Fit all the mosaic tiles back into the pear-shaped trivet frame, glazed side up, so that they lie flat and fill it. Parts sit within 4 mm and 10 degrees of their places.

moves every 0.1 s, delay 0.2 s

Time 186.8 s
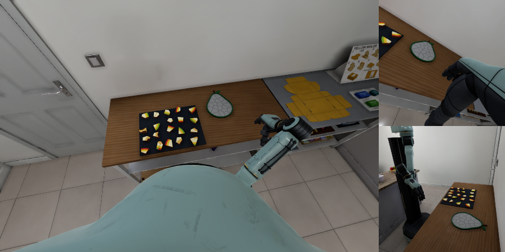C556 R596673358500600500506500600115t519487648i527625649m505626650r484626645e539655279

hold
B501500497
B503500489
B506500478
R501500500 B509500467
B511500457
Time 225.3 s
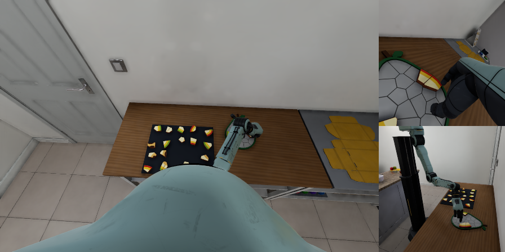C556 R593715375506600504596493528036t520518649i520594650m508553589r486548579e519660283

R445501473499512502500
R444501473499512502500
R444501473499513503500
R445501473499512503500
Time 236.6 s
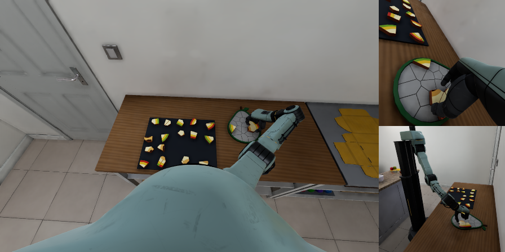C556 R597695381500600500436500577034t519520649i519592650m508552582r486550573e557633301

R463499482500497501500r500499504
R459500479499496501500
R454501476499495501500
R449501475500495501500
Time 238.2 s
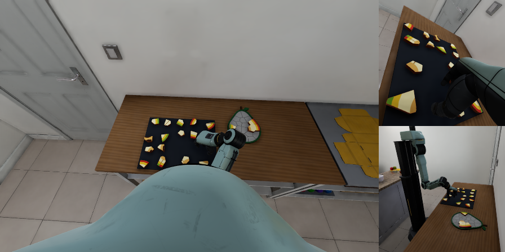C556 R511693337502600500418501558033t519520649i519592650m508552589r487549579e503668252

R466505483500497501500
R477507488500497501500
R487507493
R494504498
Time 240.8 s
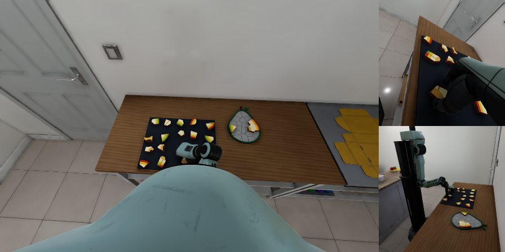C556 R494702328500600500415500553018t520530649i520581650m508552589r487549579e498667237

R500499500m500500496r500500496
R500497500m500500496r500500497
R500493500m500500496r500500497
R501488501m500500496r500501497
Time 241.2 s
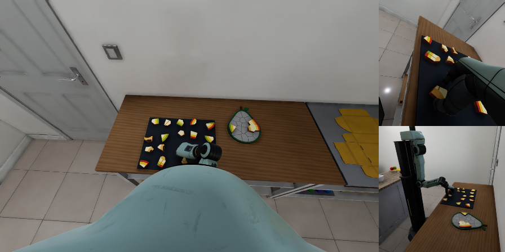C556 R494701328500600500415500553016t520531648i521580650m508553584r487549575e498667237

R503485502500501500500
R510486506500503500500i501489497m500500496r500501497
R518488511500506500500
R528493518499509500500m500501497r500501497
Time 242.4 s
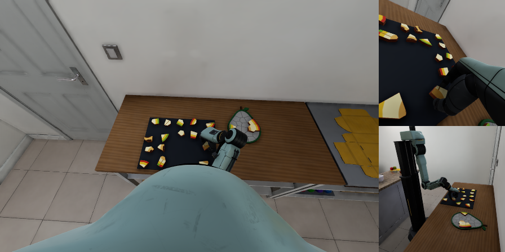C556 R533693353499600499444500583017t519531648i520580650m508554576r487551568e511666263

R549500532501515499500
R549500532501516499500
R549499532500516499500
R549499532500515498500
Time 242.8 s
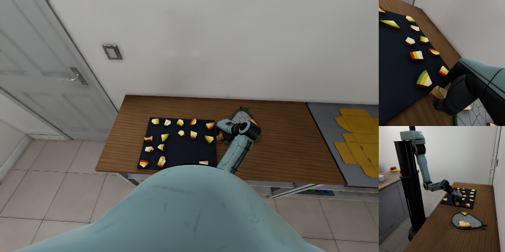C556 R551693365499600500462500592017t519531648i520580650m508554576r487551568e521662275

R549500532501515498500
R548501532501516499500
R547501531501516499500t502513498r500501499
R541503527501513498500
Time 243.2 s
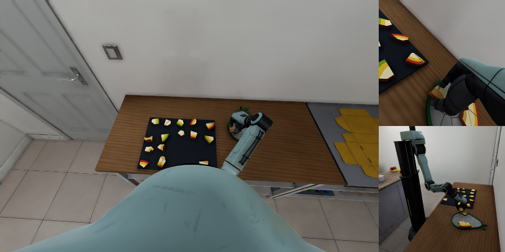C556 R573694379499600499484501599017t519531648i520580650m508554576r487551568e533655287

R531505521501510498500
R520508514501507499500
R511508509501504499500
R504506504
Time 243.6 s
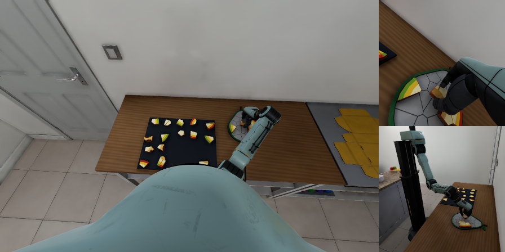C556 R589695390499600499502501600017t520531649i520580650m508554576r486552567e540648295

hold
hold
hold
hold
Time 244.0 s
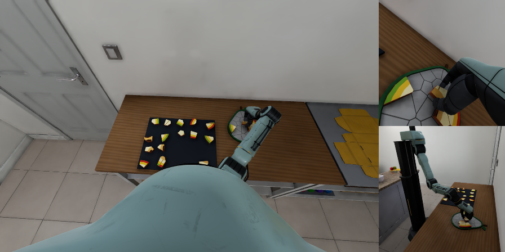C556 R591697392500600500505500600017t520531649i520580650m508554576r486552567e540648295

R500502501
R501504501
R501505500
R501506500
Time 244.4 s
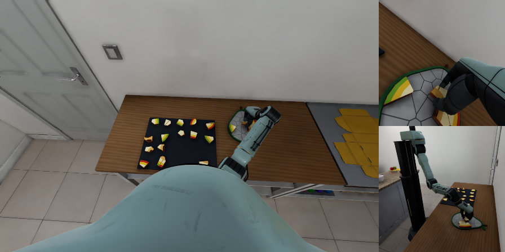C556 R591698392500600500504500600017t520531649i520580650m508554576r486552567e540648295

R501507500
R501506500
R501504500
R501503500
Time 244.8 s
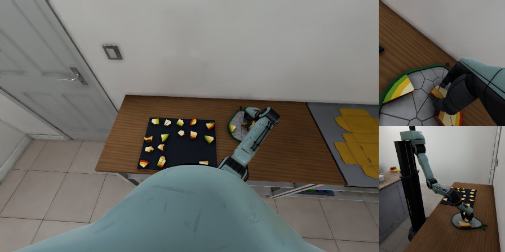C556 R592701392500600500504500600017t520531649i520580650m508554576r486552567e541647295

R501501500
hold
hold
R501499499500501500500t501509498i501491498
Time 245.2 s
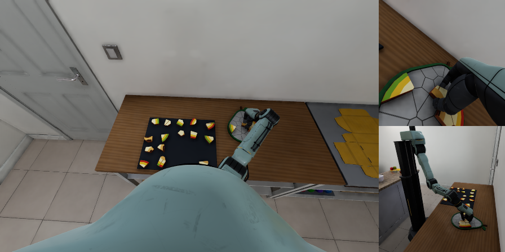C556 R592702392500600500504500600017t520531649i520580650m508554576r486552567e541647295

Rt500503499i500497499
Rt500499500i500501500
hold
Rt500499500i500501500
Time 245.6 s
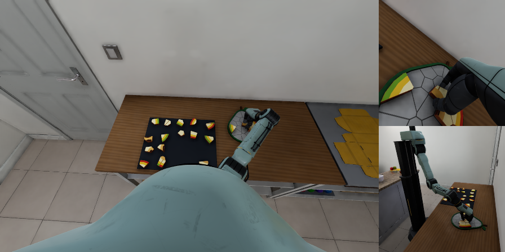C556 R593702392500600500505500600018t520531649i520581650m508554576r486552567e541647295

hold
Rt500497500i499503500
Rt500495500i500505500m500499504r500499504
Rm500499508r500498506
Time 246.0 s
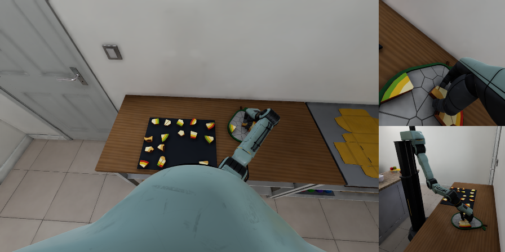C556 R593702392500600500505500600020t520529649i520583650m508554576r486552567e541647295

Ri500502500m500498509r500499507
Rm500500507r500499507
R500496500m500500505r500499506e500497500
R500490500e500490500
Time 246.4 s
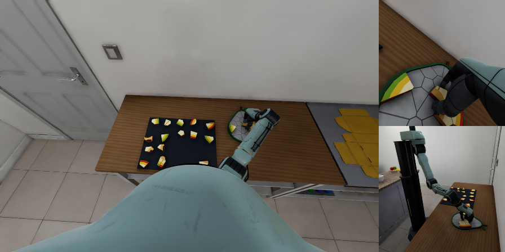C556 R593702392500600500505500600026t520525649i520587650m508552586r487550575e541647295

R500483500m500501502r500499502e500483500
R500477500e500480500
R500474500r500500501e500480500
R499477500m500500501e500480500
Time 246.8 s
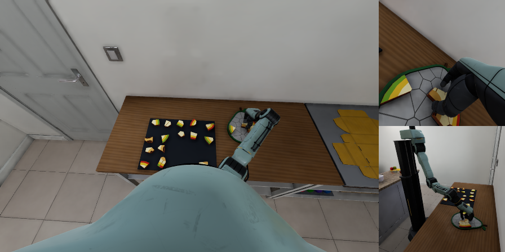C556 R593701392500600500505500600026t520524649i520587650m508552589r487549579e541646295

R500480500e500480500
R500481500e500480500
R500481500e500480500
R500481500e500480500
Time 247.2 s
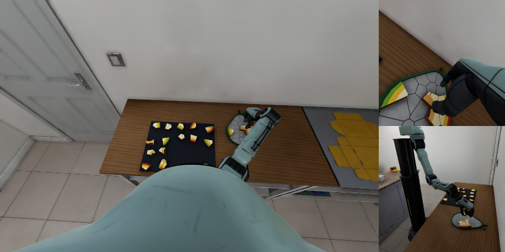C556 R593700392500600500505500600027t520524649i520587650m508552589r487549580e541646295

R500480500e500480500
R500480500e500480500
R500481500e500480500
R500482500e500480500
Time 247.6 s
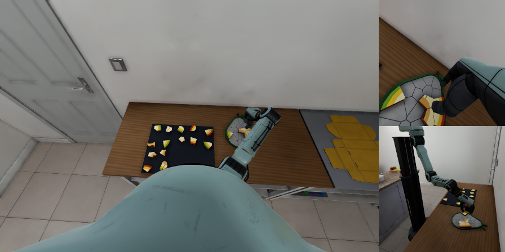C556 R593700392500600500505500600026t520524649i520587650m508552589r487549580e541646295

R500484500e499480500
R500490500e499485500
hold
hold
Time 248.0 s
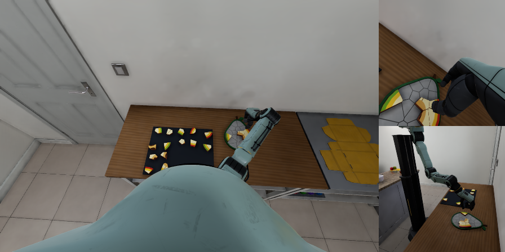C556 R593701392500600500505500600026t520524649i520587650m508552589r487549580e541647295

hold
R500499500
hold
R496499498500499500500
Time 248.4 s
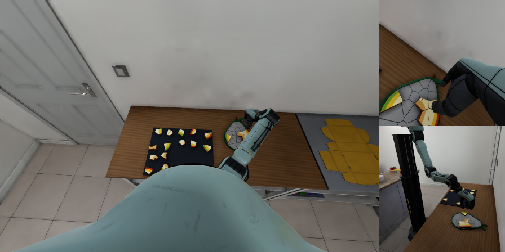C556 R593702392500600500505500600026t520524649i520587650m508552589r487549580e541647295

R490500496500495500500
R480501492500490500500
R469501487500485500500
R459502482500480500500
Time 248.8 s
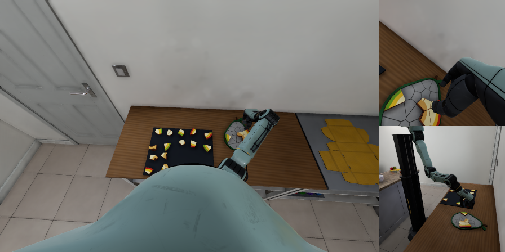C556 R588702390500600500498500600026t520524649i520587650m508552589r487549580e539649293

R450504479500475501500
R445505477499472501500
R444507476499472501500
R444509476499472501500
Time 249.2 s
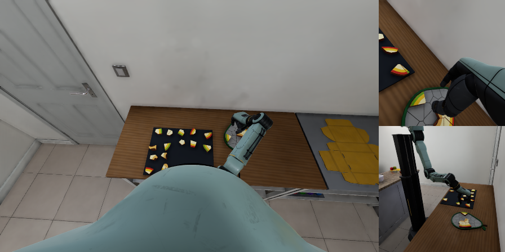C556 R568703381501600500463500593027t520524649i520587650m508552589r487549580e531655287

R444510476499472501500
R443510476499471501500
R443511476500471501500
R443511476500471501500
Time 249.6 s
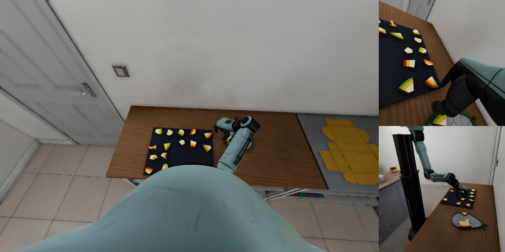C556 R543707370501600500428501569027t520524649i520587650m508552589r487549580e522660281

R444512476499472501500
R444513476499472501500
R444513476499472501500
R443513476499471501500
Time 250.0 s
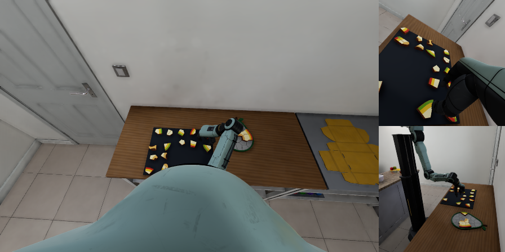C556 R516713358501600501404501528027t520524649i520587650m508552589r487549580e514663276

R443513476499471501500
R443512476499472501500
R443512476499472501500
R444511476499472501500
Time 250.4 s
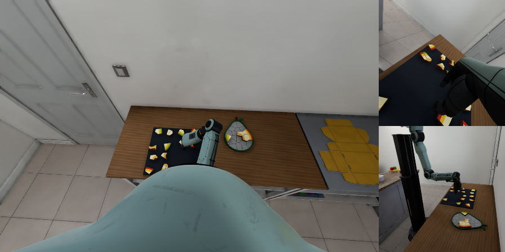C556 R494718349501600501400501490027t520524649i520587650m508552589r487549580e507665273

R444510476499472501500
R443509476500472501500
R443509476500472501500
R443508476499471501500
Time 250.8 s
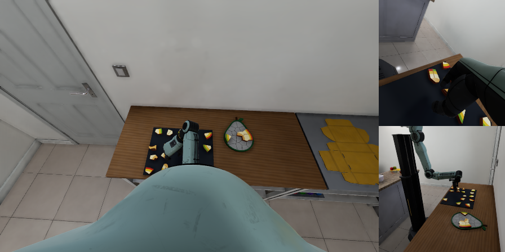C556 R467723337501600501416501446027t520524649i520587650m508552589r487549580e500665272

R443506476499471501500
R448506478499474501500
R457506482500479501500
R468506487500484501500
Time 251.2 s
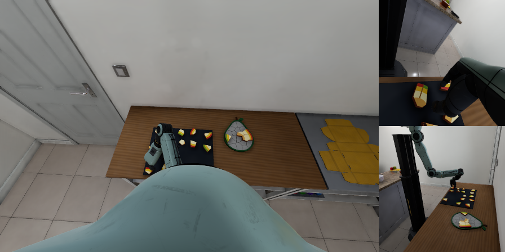C556 R446725328501600500442501419027t520524649i520587650m508552589r487549580e491663276

R479506492499490501500
R488505495499495501500
R495503499500498501500
hold
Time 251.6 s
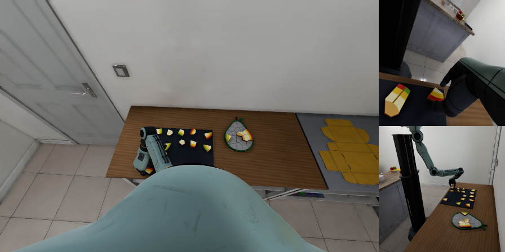C556 R436728323501600500456500410027t520524649i520587650m508552589r487549580e486662278

hold
hold
R501503499
R501507499
R500510500
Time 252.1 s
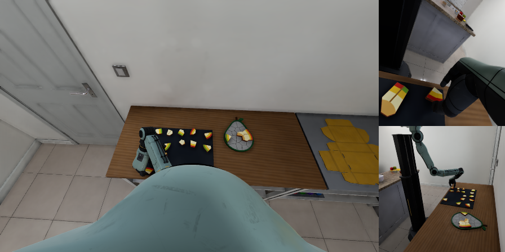C556 R436728323500600500457500410027t520524649i520587650m508552589r487549580e485662278

R499510501
R500508500
R500505499
hold
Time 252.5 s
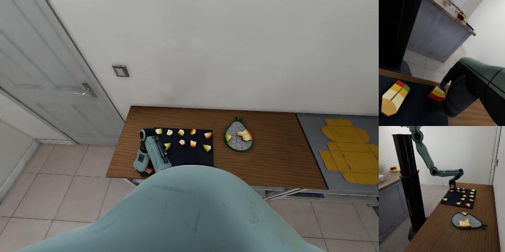C556 R436733323500600500457500410027t520524649i520587650m508552589r487549580e485662279

R500500500
hold
hold
Rt500504500i500497500
Rt500505500i500496500
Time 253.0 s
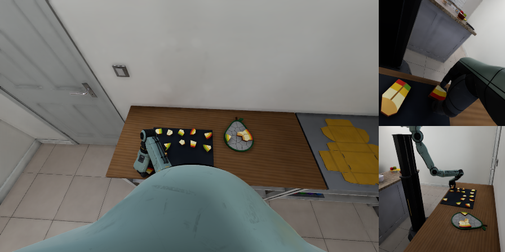C556 R436733323500600500457500410026t520524649i520587650m508552589r487549580e485662279

Rt499505500i500496500
Rt499505500i500496500
Ri500496500
Rt500504500i500496500
Rt500502500i500499500
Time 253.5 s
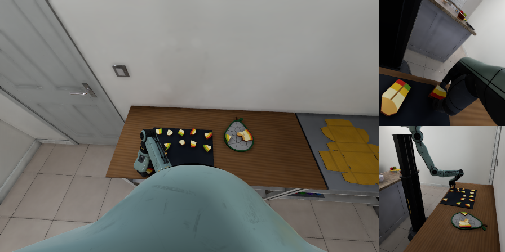C556 R436733323500600500457500410018t519531649i520583650m508552589r487549580e485662279

Rt501506499i501494499m500500498r500500498
Rt501511497i501490497m500499496r500500496
Rt501512497i502488497
R500499500t501513497i502487497m500500496r500500497
R500496500m500500496r500500497
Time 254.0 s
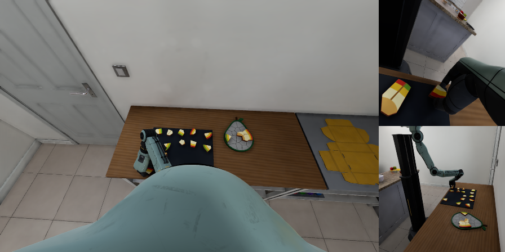C556 R436733323500600500457500410015t519533649i520581650m508552586r487549576e485662279

R501491500m500500496r500500497
R502486500m500500496r500500497
R507485502500503500500m500500496r500501497
R516487504500508500500
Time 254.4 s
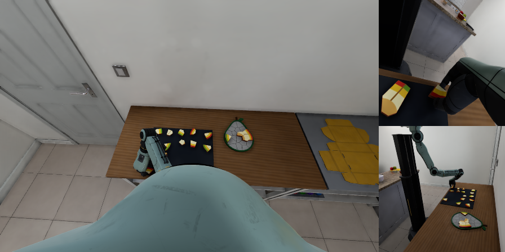C556 R436730323500600500457500410015t519533649i520580650m508552581r487549573e486662278

R529490507500513500500m500501497r500501497
R541494510500518500500
R550497513500522500500
R555500514500524500500m500501498r500501498
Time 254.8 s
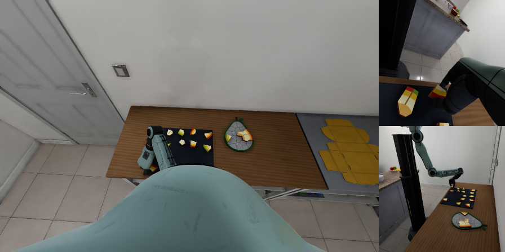C556 R448725326500600500440500420015t519533649i520580650m508553577r487550569e493664274

R557501515500526499500
R557501516500526499500
R558500516500526499500
R560500515500527499500
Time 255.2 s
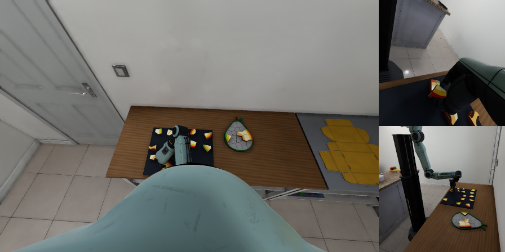C556 R472725333499600500415499448016t519533649i520580650m508554575r487551567e501666268

R561500516500527499500
R561500516500527498500
R561500517500527498500
R561501517500527498500
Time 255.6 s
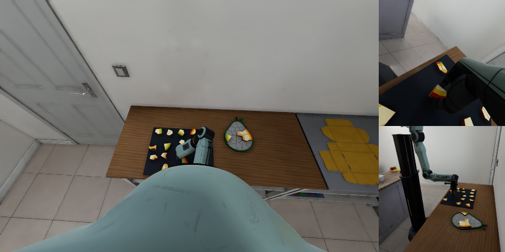C556 R499725340499600500401499487016t519533649i520580650m508554575r487551567e507666267

R561501516500528499500
R561500517500528499500
R561500517500527498500
R562499517500527498500
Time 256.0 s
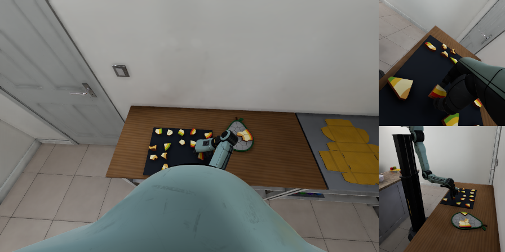C556 R525725347498600499404499529016t519533649i520580650m508554575r487551567e514665269

R561500516500527498500
R561500517501528498500
R562500517501528499500
R562499517500528499500
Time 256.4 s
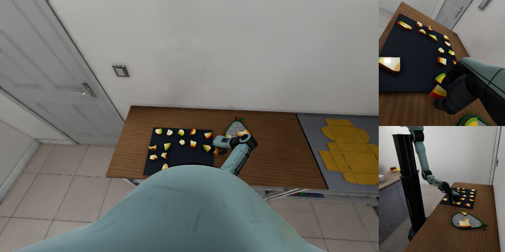C556 R555725355499600500428499569016t519533649i520580650m508554575r487551567e523662274

R562499517500528498500
R561501517500527498500
R558502516500526499500
R548503514501522499500
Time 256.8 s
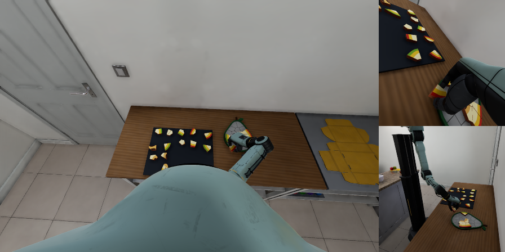C556 R579726361499600499457500590016t519533649i520580650m508554575r487551567e534657279

R536505511501516498500
R523508507500511498500
R513507505500506498500
hold
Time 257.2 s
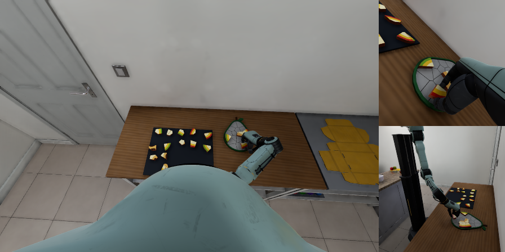C556 R595728366499600500482500598016t519533649i520580650m508554575r487551567e542653283

hold
R499500500
hold
R500501500500501500500t502513497r500501500
